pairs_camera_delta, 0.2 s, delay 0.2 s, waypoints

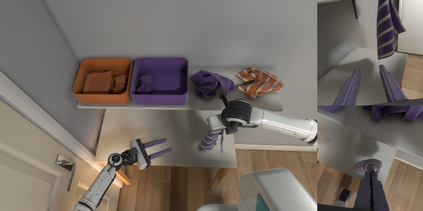R 245 87 859, 7 26 96, 98 -22 -1, 3. L 37 192 1033, 86 -19 48, 44 75 -49, 43. Base. Camera 1923, -8 -51 -86

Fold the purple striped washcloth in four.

R: position x=-5 y=-2 z=+0 rotation rx=+0.3 ry=+2.7 rz=+13.1 grip=+2 | L: position x=+2 y=+5 z=-3 | base forward=+0 left=+0 turn_left=+0.0
